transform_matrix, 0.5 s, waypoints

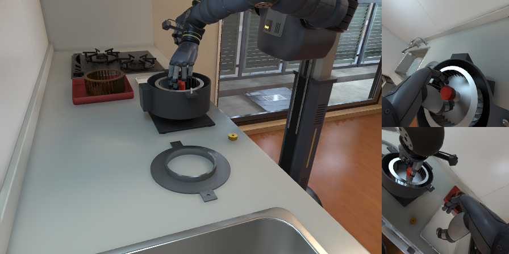R 417 -125 206, 0 0 -100, 98 21 0, 46, tips 15 16 124, 24 77 125, 7 77 125, -10 40 66, -22 39 60. L 521 100 124, 1 0 -100, -66 -75 0, 42, tips 16 -18 124, 24 -75 126, 6 -75 126, -10 -40 66, -22 -39 60. Base. Camera 785 979 454, -29 -83 -47, -95 32 2
right matrix: -0.214 0.977 0.004 0.417 0.977 0.214 -0.002 -0.125 -0.003 0.003 -1.000 0.206; gripper: 0.046; thumb: 0.015 0.016 0.124; index: 0.024 0.077 0.125; middle: 0.007 0.077 0.125; ring: -0.010 0.040 0.066; little: -0.022 0.039 0.060
left matrix: 0.751 -0.660 0.006 0.521 -0.660 -0.751 -0.004 0.100 0.007 -0.001 -1.000 0.124; gripper: 0.042; thumb: 0.016 -0.018 0.124; index: 0.024 -0.075 0.126; middle: 0.006 -0.075 0.126; ring: -0.010 -0.040 0.066; little: -0.022 -0.039 0.060
base: 0.000 0.000 0.000

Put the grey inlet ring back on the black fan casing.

right matrix: -0.215 0.977 0.003 0.417 0.977 0.215 -0.002 -0.125 -0.002 0.002 -1.000 0.206; index: 0.024 0.078 0.125; little: -0.021 0.039 0.059
left matrix: 0.981 0.196 0.002 0.520 0.196 -0.981 -0.003 0.098 0.001 0.003 -1.000 0.124; gripper: 0.043; middle: 0.006 -0.076 0.126; little: -0.021 -0.039 0.060
